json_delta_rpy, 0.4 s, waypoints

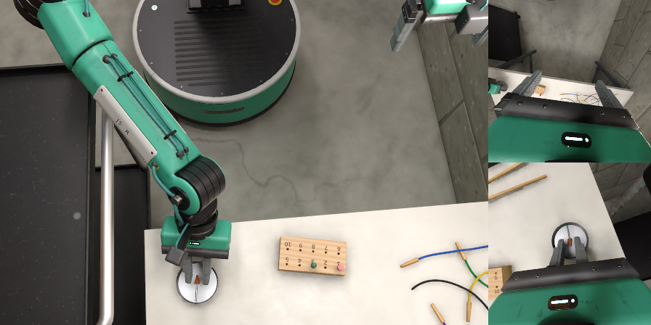R 891 -69 22, 56 -9 -82, -17 -99 -1, 20. L 617 317 304, 0 0 -100, 0 100 0, 110. Camera 991 1 912, -32 3 -95, 9 100 1

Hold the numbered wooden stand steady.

{"right": {"position": {"x": -2.9, "y": 6.2, "z": 29.5}, "rotation": {"roll": 0.4, "pitch": 0.2, "yaw": -0.4}}, "left": {"position": {"x": 11.2, "y": -5.8, "z": -13.3}, "rotation": {"roll": -2.7, "pitch": -0.5, "yaw": 5.4}}}
